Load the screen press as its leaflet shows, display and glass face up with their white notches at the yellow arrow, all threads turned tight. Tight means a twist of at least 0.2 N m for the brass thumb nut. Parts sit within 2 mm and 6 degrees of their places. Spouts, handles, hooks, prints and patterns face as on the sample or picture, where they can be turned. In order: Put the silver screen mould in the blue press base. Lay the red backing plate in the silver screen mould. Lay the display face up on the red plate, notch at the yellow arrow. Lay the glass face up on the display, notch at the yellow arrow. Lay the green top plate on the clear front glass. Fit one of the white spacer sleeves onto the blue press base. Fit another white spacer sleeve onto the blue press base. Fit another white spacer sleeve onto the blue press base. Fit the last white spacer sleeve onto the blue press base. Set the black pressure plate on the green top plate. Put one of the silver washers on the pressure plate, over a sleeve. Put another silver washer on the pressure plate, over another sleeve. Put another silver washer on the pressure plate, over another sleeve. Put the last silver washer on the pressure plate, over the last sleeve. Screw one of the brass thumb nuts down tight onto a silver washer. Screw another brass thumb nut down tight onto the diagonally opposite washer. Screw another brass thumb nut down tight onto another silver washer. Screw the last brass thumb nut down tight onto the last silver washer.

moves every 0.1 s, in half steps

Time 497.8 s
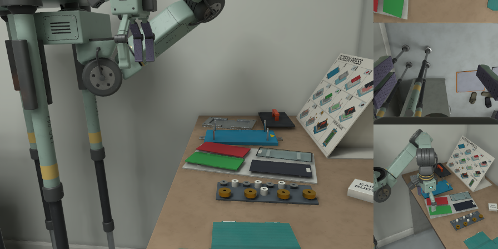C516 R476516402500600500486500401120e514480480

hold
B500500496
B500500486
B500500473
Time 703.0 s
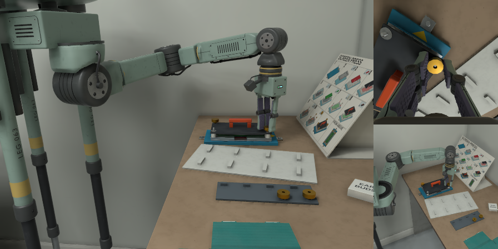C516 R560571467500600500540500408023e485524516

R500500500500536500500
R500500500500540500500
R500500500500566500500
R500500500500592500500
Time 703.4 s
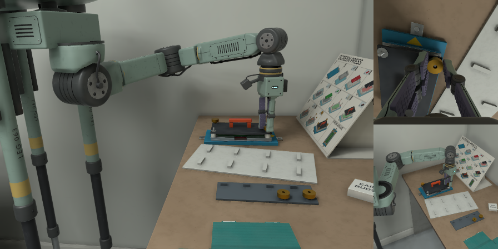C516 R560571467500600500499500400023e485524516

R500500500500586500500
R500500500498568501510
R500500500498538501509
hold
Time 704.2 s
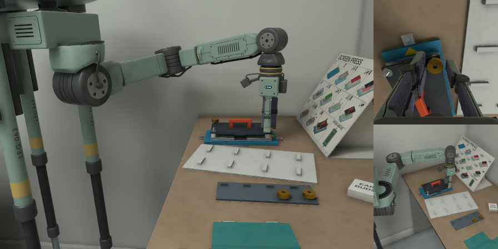C516 R560571467499600499470499405032e485525516

R500500500500424500500
R500500500500408500500
R500500500500400500500
R500500500501398502500
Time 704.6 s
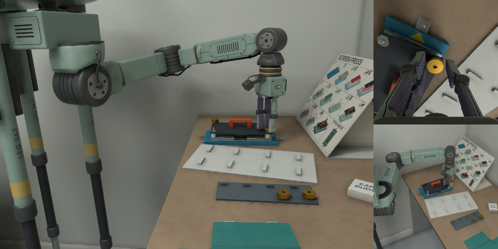C516 R560571467500600499529499404032e485524516

R502500499501398502500e502498499
R502500499500398500500
R501500502500398500500
R501500502500398500500
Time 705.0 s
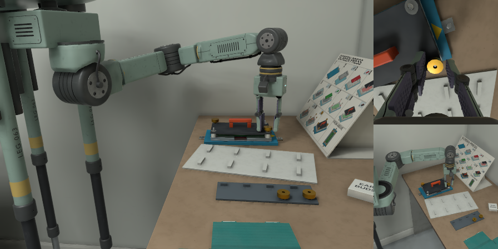C516 R560571468500600499592500461032e485523516

R500500500500396500500
R500500500501398502500
R501500502501396502500
R500500500500398500500
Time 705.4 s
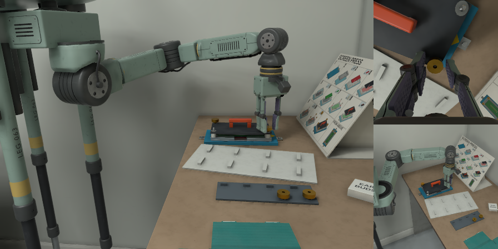C516 R560571468499600500593501537032e485521515

R498498501500396500500e497496502
R498498501500398500500
R500500500500398500500
R500502500500396500500
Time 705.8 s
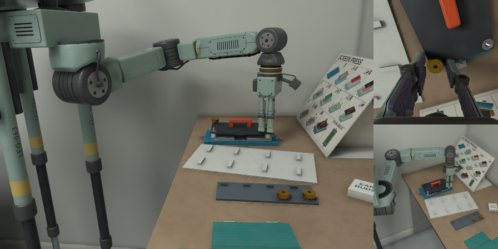C516 R560571468500600499540501592032e484519516

R498500501501396502500
R498500501501398502500
R500500500500398500500
R500500500500398500500
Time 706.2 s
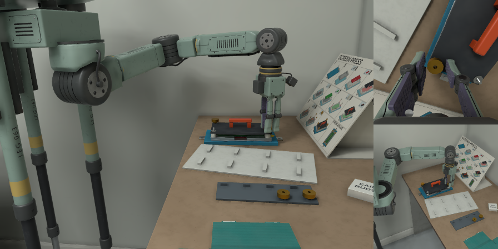C516 R560571468500600500465500593032e483516516

R500500500500396500500
R500498500500398500500
R497500499500400500500e497490499
R499500498500402500500
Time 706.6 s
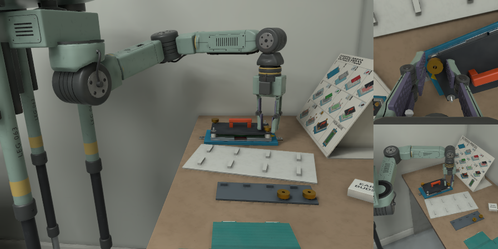C516 R560571468500600500414500551032e483512515

R500500500500414500500
R500500500500436500500
R500500500500466500500
hold
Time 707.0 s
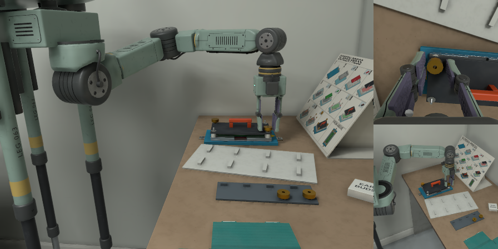C516 R560571468500600500400500504032e482510515

hold
hold
R500500500500502500480
R500500500500506500500
R500500500500522500500
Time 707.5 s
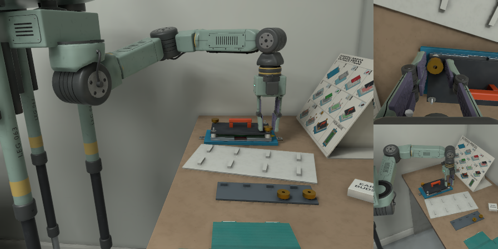C516 R560571468500600500400500506027e482510515

R500500500500544500500
R498500501500570500500
R499500503500588500500
R501500502500596500500
